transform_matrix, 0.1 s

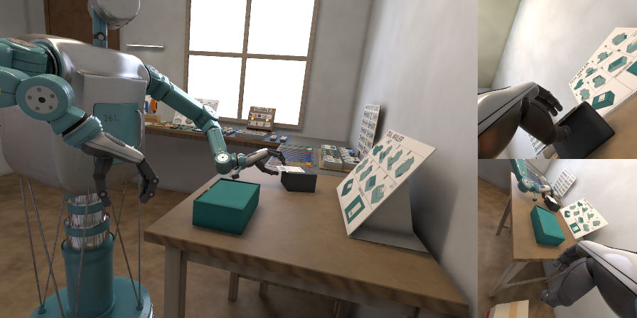R 401 -299 932, 4 4 -100, 71 71 5, 52, tips 15 13 124, 21 80 125, 4 80 125. L 625 326 878, 83 31 -47, -44 -16 -88, 33, tips 15 -23 124, 21 -71 125, 4 -71 126. Base. Camera 746 -730 1152, -26 94 -23, 96 28 8
right matrix: -0.706 0.707 0.037 0.401 0.708 0.705 0.036 -0.299 -0.001 0.051 -0.999 0.932; gripper: 0.052; thumb: 0.015 0.013 0.124; index: 0.021 0.080 0.125; middle: 0.004 0.080 0.125
left matrix: 0.346 -0.440 0.829 0.625 -0.938 -0.162 0.305 0.326 0.001 -0.883 -0.469 0.878; gripper: 0.033; thumb: 0.015 -0.023 0.124; index: 0.021 -0.071 0.125; middle: 0.004 -0.071 0.126
base: 0.000 0.000 0.000

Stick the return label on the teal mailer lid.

right thumb: 0.014 0.014 0.124; index: 0.022 0.080 0.125
left matrix: 0.346 -0.440 0.829 0.624 -0.938 -0.163 0.305 0.326 0.001 -0.883 -0.469 0.878; gripper: 0.027; thumb: 0.015 -0.027 0.124; index: 0.021 -0.067 0.125; middle: 0.004 -0.065 0.125
